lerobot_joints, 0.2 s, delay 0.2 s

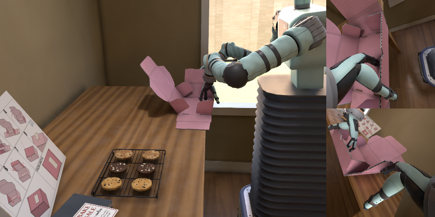R joints 2 37 -6 128 66 -67 16, 414 -204 880, 22 25 -94, 81 49 32, 81, tips 13 -11 103, 17 87 105, 4 91 105. L joints 64 36 -70 105 85 -92 58, 398 42 834, -26 31 -92, -60 69 40, 81, tips 14 11 103, 18 -89 104, 3 -91 104. Torso joints 256. Base. Camera 423 1488 1378, 13 -92 -37, -99 -12 -3
{"right_j1.pos": 2.0, "right_j2.pos": 37.0, "right_j3.pos": -5.8, "right_j4.pos": 127.6, "right_j5.pos": 65.9, "right_j6.pos": -66.6, "right_j7.pos": 15.6, "right_grip.pos": 100, "right_thumb_x.pos": 12.7, "right_thumb_y.pos": -10.8, "right_thumb_z.pos": 103.2, "right_index_x.pos": 17.0, "right_index_y.pos": 86.8, "right_index_z.pos": 105.0, "right_middle_x.pos": 3.5, "right_middle_y.pos": 90.8, "right_middle_z.pos": 104.6, "left_j1.pos": 63.5, "left_j2.pos": 35.6, "left_j3.pos": -69.5, "left_j4.pos": 105.1, "left_j5.pos": 85.2, "left_j6.pos": -92.1, "left_j7.pos": 58.3, "left_grip.pos": 100, "left_thumb_x.pos": 13.6, "left_thumb_y.pos": 10.8, "left_thumb_z.pos": 102.9, "left_index_x.pos": 17.9, "left_index_y.pos": -89.1, "left_index_z.pos": 104.3, "left_middle_x.pos": 2.9, "left_middle_y.pos": -91.5, "left_middle_z.pos": 104.4, "t1.pos": 255.7, "forward.pos": 0.0, "left.pos": 0.0, "turn_left.pos": 0.0}

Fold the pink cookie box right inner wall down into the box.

{"right_j1.pos": 8.8, "right_j2.pos": 33.6, "right_j3.pos": -6.3, "right_j4.pos": 116.8, "right_j5.pos": 74.3, "right_j6.pos": -70.5, "right_j7.pos": 28.7, "right_grip.pos": 100, "right_thumb_x.pos": 12.5, "right_thumb_y.pos": -10.8, "right_thumb_z.pos": 103.3, "right_index_x.pos": 18.0, "right_index_y.pos": 90.9, "right_index_z.pos": 104.0, "right_middle_x.pos": 3.5, "right_middle_y.pos": 89.7, "right_middle_z.pos": 105.6, "left_j1.pos": 63.8, "left_j2.pos": 34.9, "left_j3.pos": -70.0, "left_j4.pos": 103.4, "left_j5.pos": 86.3, "left_j6.pos": -92.5, "left_j7.pos": 57.4, "left_grip.pos": 100, "left_thumb_x.pos": 12.3, "left_thumb_y.pos": 9.9, "left_thumb_z.pos": 102.5, "left_index_x.pos": 17.9, "left_index_y.pos": -89.3, "left_index_z.pos": 104.3, "left_middle_x.pos": 2.9, "left_middle_y.pos": -112.6, "left_middle_z.pos": 98.4, "t1.pos": 254.2, "forward.pos": 0.0, "left.pos": 0.0, "turn_left.pos": 0.0}
